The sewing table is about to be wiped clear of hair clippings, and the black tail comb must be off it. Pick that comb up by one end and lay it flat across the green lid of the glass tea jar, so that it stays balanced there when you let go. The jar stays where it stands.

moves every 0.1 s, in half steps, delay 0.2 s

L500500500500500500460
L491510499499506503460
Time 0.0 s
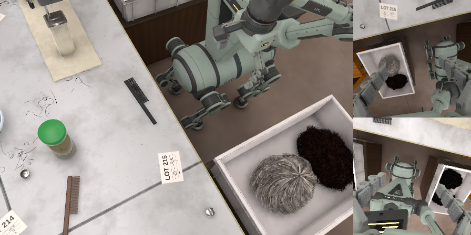C565 R500638450500600500450500587116e521617522 L551649355500600500450500587116e622628380

L477524496498512505460e503520473
L463540493495522510460e504530460
L453552488493532515460
L447556490493540522460
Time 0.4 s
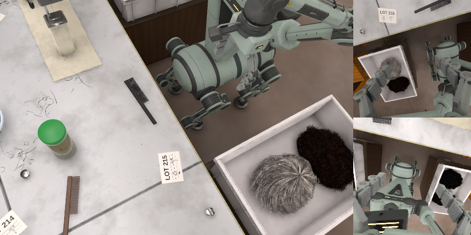C565 R499638450500600500450500587116e521617522 L546654354496600498459500591092e622631375

L445560491495546526461
L446562488497548527500
L447560490497548527500
L450558493500548528500
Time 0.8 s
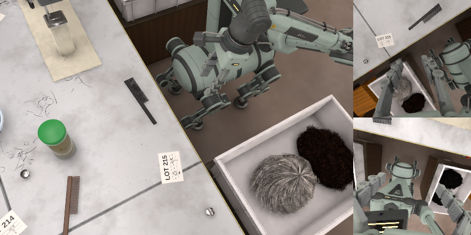C565 R500638450500600500450500587116e521617522 L533669352475597499496500600038e625640366

L455556494504550526500
L456556491505550526500
L455558494508548527500
L457560495512548525500
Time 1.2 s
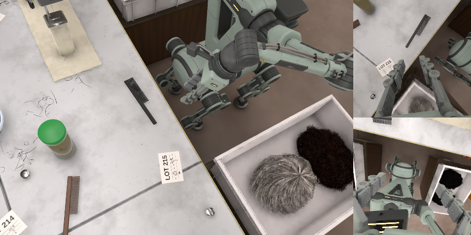C565 R499638450500600499450500587116e521617522 L522682350459590515533500594038e627653356

L457562495513548523500
L457566493515548522500
L457574493517548522500
L459576494516544520500
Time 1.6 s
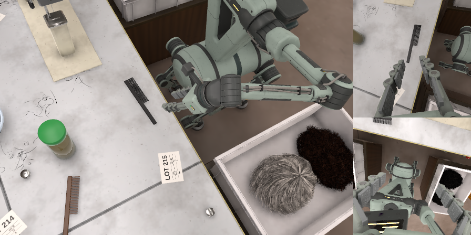C565 R500638450500600499450500587116e521617522 L514694350454581537562499578038e621664349

L464572496514536514500
L471560498510524509500
L482546496
L490526497
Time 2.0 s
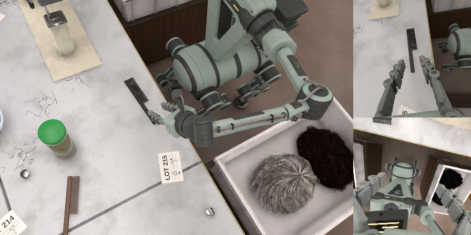C565 R499638450500600500450500587116e521617522 L505711348460571558582499558038e610670345

hold
hold
L500500500
hold
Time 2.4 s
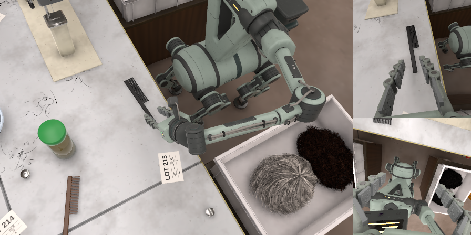C565 R500638450500600500450500587116e521617522 L504713348459571558581500558038e608671344

L500516500
L500542500
L500552500
L500544500500500500462
L500528500
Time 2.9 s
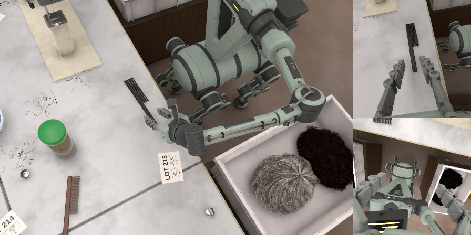C565 R500638450500600500450500587116e521617522 L504719348459571558581500558038e609674344

L500514500
L500506500
hold
hold
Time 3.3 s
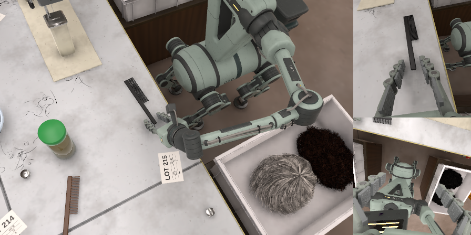C565 R500638450500600500450500587116e521617522 L504724348459571558581500558032e609675343

hold
L500484500
L497462497
L488438492500492500500
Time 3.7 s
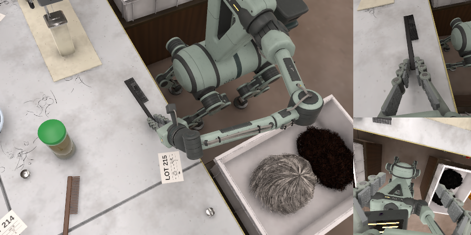C565 R500638450500600500450500587116e521617522 L504724348459571558581500558013e609675343

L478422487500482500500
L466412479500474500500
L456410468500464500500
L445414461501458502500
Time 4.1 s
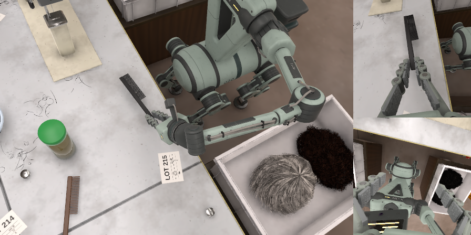C565 R500638450500600500450500587116e521617522 L501710346454571554576500565013e607669345

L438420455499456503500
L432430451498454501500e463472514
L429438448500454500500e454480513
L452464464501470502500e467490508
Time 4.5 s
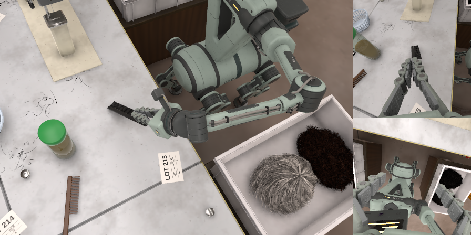C565 R500638450500600500450500587116e521617522 L488691337440571536552500586000e601661349

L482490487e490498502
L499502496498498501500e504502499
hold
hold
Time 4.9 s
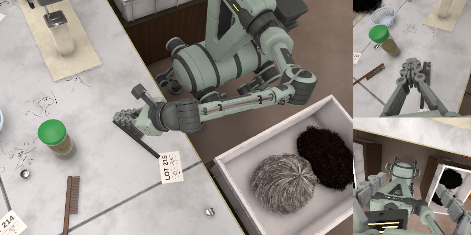C565 R500638450500600500450500587116e521617522 L480684331434571525536500593000e596659350

L513510495500502500538
L525520488500506500500
L539532483500510500500
L546540480500514500500
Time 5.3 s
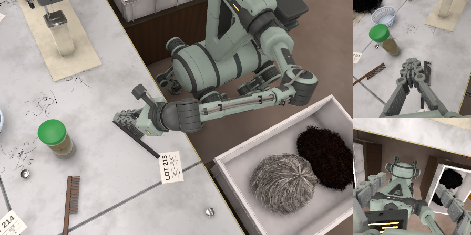C565 R499638450500600500450500587116e521617522 L482686330434571526537500593000e598661349

L555548477500518500500
L557554476500520500500
L557560476502522499500
L555560477502520499500
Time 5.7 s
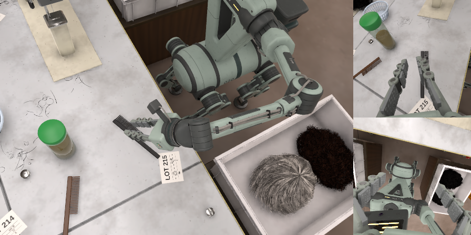C565 R500638450500600500450500587116e521617522 L493695325438571533547501588036e605668346

L548556480500516500500
L539550485499514498500
L526538490499508498500
L517528494
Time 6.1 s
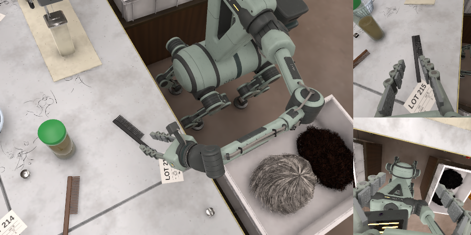C565 R500638450500600500450500587116e521617522 L504708320442570542559500581038e609675343

L507514497
hold
hold
L500500500
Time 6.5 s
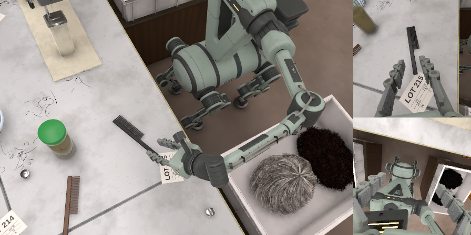C565 R499638450500600500450500587116e521617522 L507713319444571543561500579038e610676343

L500504500
L500526500
L502548499
L501552497
L500540500500500500462
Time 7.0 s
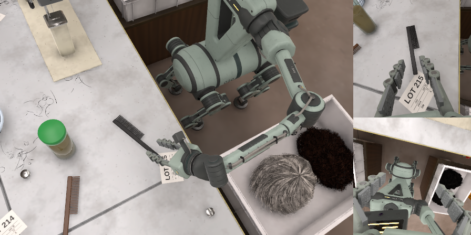C565 R500638450500600500450500587116e521617522 L507717319444571543561500579038e611678342

L500524500
L500510500
hold
hold
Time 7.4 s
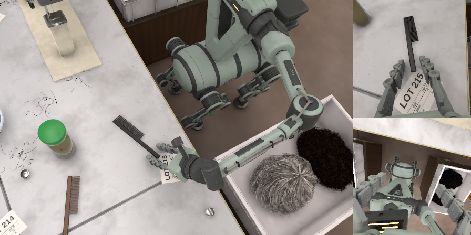C565 R500638450500600500450500587116e521617522 L507724319444571543561500579038e611680342

hold
hold
hold
hold
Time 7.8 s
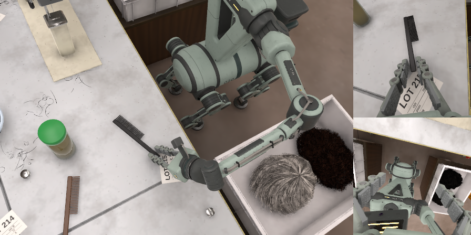C565 R500638450500600500450500587116e521617522 L507724319444571543561500579014e611680342

hold
L500484500
L497462499
L491434499
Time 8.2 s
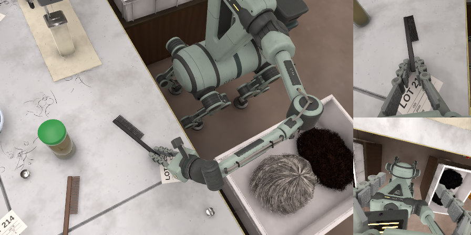C565 R499638450500600500450500587116e521617522 L508723319444571543561500579013e611680342

L484416502
L473406502
L462402501500498500500
L451402501500484500500
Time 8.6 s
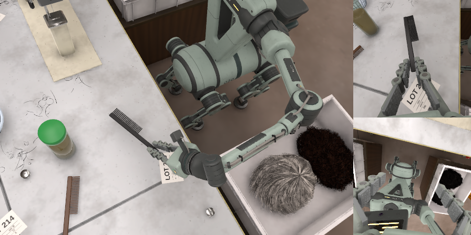C565 R500638450500600500450500587116e521617522 L504706319444571543561500579013e606673344

L441408501501468502500
L430418501499458503500
L417430501500452500500
L406446501500448500500
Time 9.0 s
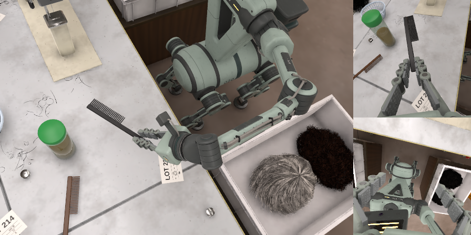C565 R500638450500600500450500587116e521617522 L491686320437571531543500590013e598663348

L399464499499450503500e452468525
L404484500499456503500e445480523
L416502499499466503500e443490519
L438510500499476503500e457500512
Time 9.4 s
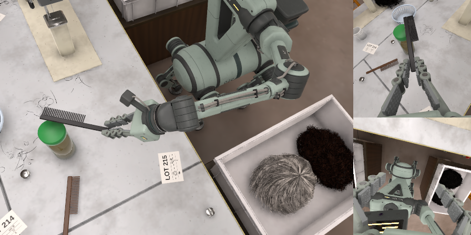C565 R500638450500600500450500587116e521617522 L470677320430571506508500600013e586655354

L457512499500484500500e469506508
L478508498e481504505
hold
L502502499
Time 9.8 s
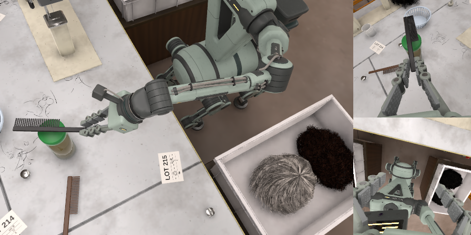C565 R499638450500600500450500587116e521617522 L460679320430571497495500600013e578656357

hold
hold
hold
L500514500
L500526500
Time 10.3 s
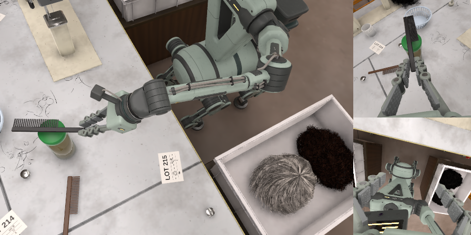C565 R499638450500600500450500587116e521617522 L460679320430571497496500600013e578656356

L500524500
L500516500
L500508500
L500504500
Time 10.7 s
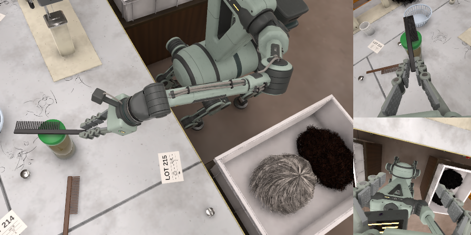C565 R500638450500600500450500587116e521617522 L460683320430571497496500600013e580657355

L502502499
L500502500500500500500
hold
hold
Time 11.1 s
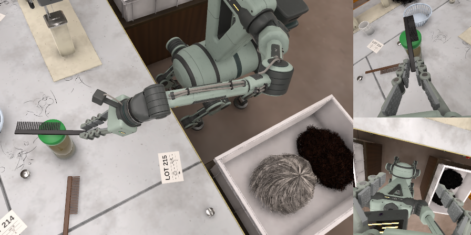C565 R500638450500600500450500587116e521617522 L460684320429571497496500600013e580657355

L500500500500500500523
hold
hold
hold
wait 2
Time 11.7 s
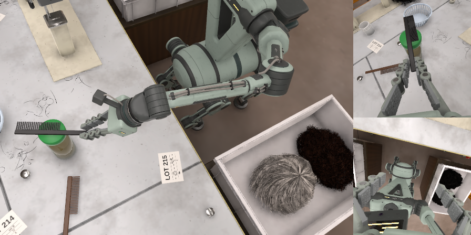C565 R500638450500600500450500587116e521617522 L460684320429571497495500600023e580657355

L502498499500500500534
L504488500
L510474503
L519460506
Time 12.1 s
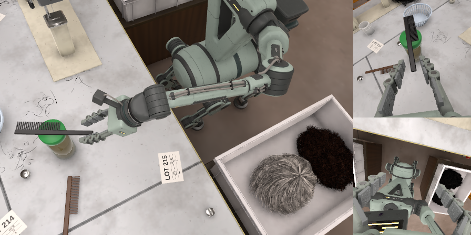C565 R499638450500600500450500587116e521617522 L460684320429571497495500600047e580657355

L529452508
L539454513
L547456517
L545464517
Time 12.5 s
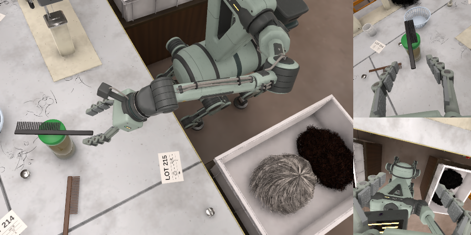C565 R500638450500600500450500587116e521617522 L465675322429571497495500600070e586653356

L535476514
L520490507
hold
hold
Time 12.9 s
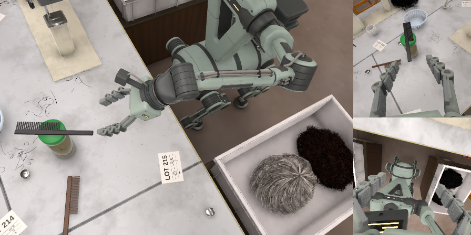C565 R500638450500600500450500587116e521617522 L474668325429570496495500600070e594651355

hold
hold
hold
hold
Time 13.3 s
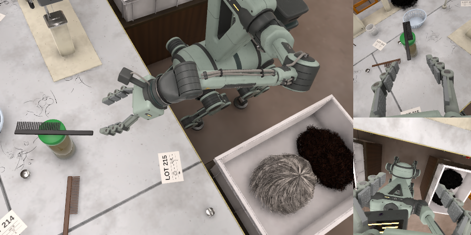C565 R500638450500600500450500587116e521617522 L474668325429571497495500600070e593651355

hold
hold
hold
hold
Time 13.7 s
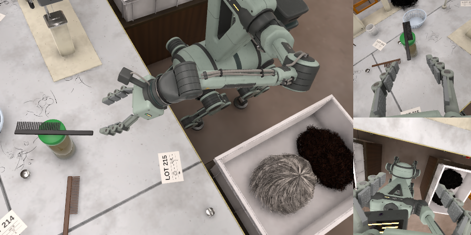C565 R500638450500600500450500587116e521617522 L474668325429571497495500600070e593651355

hold
hold
hold
hold
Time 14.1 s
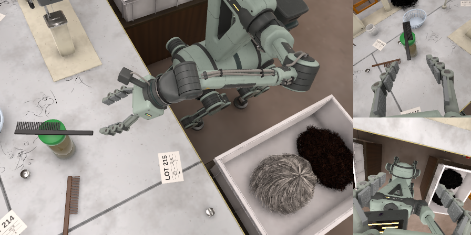C565 R500638450500600500450500587116e521617522 L474668325429571497495500600070e593651355

done
